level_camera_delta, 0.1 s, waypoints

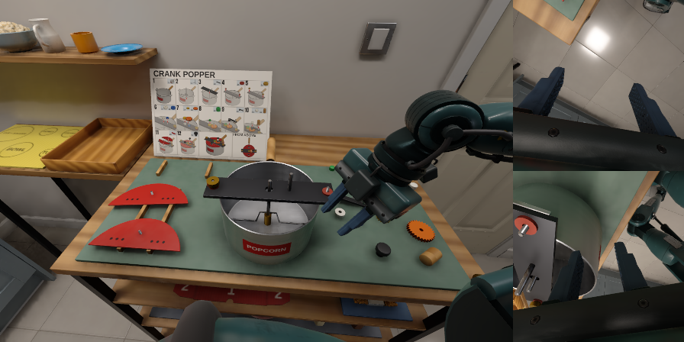R 146 315 237, -36 93 1, 43 18 -89, 38. L -427 279 160, 1 100 0, 31 0 -95, 78. Base. Head -13 41. Camera 1311, 0 65 76, 100 0 0

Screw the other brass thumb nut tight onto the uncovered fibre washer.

R578516494494514511500 L500501501500500499500 B500500500 E501500
